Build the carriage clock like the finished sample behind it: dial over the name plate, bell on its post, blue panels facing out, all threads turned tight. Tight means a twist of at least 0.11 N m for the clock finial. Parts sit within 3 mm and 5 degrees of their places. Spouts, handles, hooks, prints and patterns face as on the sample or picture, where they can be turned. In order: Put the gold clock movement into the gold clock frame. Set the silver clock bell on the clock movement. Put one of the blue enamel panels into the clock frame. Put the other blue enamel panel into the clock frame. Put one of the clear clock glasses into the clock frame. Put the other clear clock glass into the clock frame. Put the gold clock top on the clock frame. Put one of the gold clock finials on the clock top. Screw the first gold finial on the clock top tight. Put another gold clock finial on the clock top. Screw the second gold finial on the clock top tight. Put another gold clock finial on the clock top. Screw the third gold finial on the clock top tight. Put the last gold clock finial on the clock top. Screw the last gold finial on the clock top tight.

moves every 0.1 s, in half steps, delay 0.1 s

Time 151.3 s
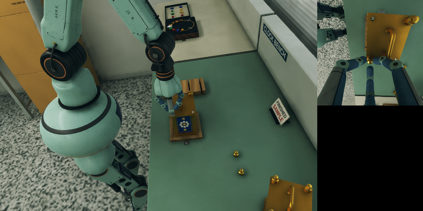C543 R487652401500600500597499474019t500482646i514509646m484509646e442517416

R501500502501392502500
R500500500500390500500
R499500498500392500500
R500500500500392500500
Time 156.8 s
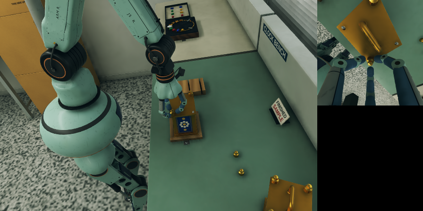C543 R487655400500600500540500409026t500479646i518510646m482511646e444518415

hold
hold
hold
Rt500505500i496498500m505497500
hold
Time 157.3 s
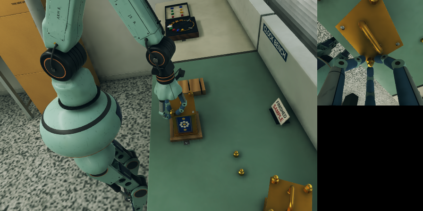C543 R487656400500600500540500409024t500480647i518510646m483510647e445518415

Rt500506500m505497500
Rt500505500i496498500m505497500
Rt500505500i498499500m505497500
Rt500500499i500501500m505497500
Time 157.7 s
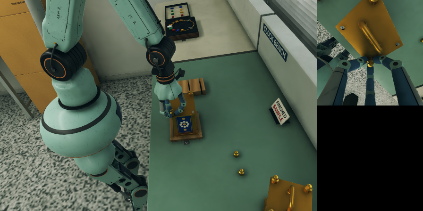C543 R487656401500600500540500409015t500485648i515508647m488507648e445518415

Rt500506497i493496497m507496496
Rt500515491i482489488m518489487
Rt500519490i478486486m521487484
hold
R500500500500512500500
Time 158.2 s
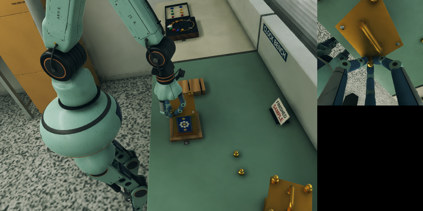C543 R487656400500600500540500409011t500486646i512508646m490507646e445518415

R500500500500534500500t500519490m520487485
R501500502500550500500i480486486m520486485
R501500502500552500500i479487485
R501500502497550499500t500520489i476487484m520483483
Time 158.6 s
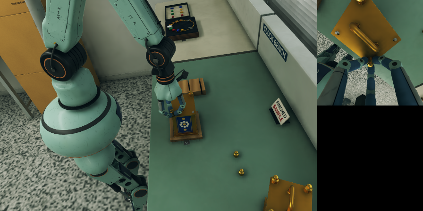C543 R487656400500600500515500401011t500486646i514506646m492509646e445519415

R503498501497546499500t500523487i473487481m522480480
R503498501500542500500t500524486i470487479m523479479
R503500498500540500500i468488478m524482480
R503500498500532500500i468488478
